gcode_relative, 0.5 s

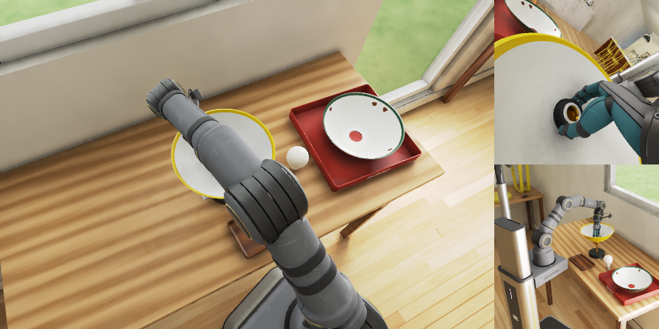R 457 -113 148, 0 -1 -100, -94 -34 0, 46, tips 13 9 105, 21 68 106, 5 68 106. Base. Camera 180 107 797, 32 -34 -88, -71 -70 1

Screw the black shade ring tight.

G91 G1 X-0.2 Y0.4 Z0.1 A0.3 B0.0 C5.4 S52.4
M100 (thumb) -0.9 -24.2 2.9
M100 (index) 1.5 13.5 1.3
M100 (middle) 0.4 15.8 2.8
